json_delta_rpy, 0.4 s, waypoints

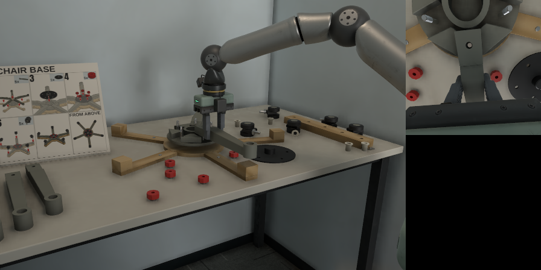R 681 30 77, -1 0 -100, -42 -91 0, 35. Camera 75 974 427, 54 -79 -30, -82 -57 1

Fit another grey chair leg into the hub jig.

{"arm": {"position": {"x": -0.8, "y": -0.7, "z": -2.9}, "rotation": {"roll": 0.1, "pitch": -0.3, "yaw": 0.1}, "grip": 0.00}}
